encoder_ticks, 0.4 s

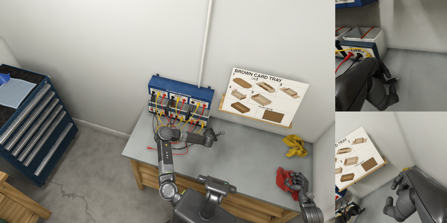R joints 119 89 -70 123 102 -55 87, 427 -262 372, 31 85 -43, 94 -34 0, 10, tips 18 29 106, 18 65 108, 6 43 74, -10 40 66, -21 39 59. L joints 113 43 -119 102 47 -62 135, 626 212 47, 37 -33 -87, -67 -74 0, 10, tips 17 -29 106, 18 -65 108, 6 -43 74, -10 -40 66, -21 -39 60. Torso joints 201. Base. Camera -315 -30 1602, 48 34 -81, 56 -83 -1
3402,3059,1255,3451,3208,1427,3036,10,18,29,106,18,65,108,6,43,74,-10,40,66,-21,39,59,3334,2535,698,3213,2586,1344,3583,10,17,-29,106,18,-65,108,6,-43,74,-10,-40,66,-21,-39,60,201,0,0,2048

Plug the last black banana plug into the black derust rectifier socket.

3402,3059,1255,3451,3208,1427,3036,10,17,29,106,17,64,108,6,44,73,-10,40,66,-21,39,59,3316,2536,696,3195,2572,1361,3582,10,18,-29,106,17,-65,108,6,-43,75,-10,-40,66,-21,-39,60,200,0,0,2048
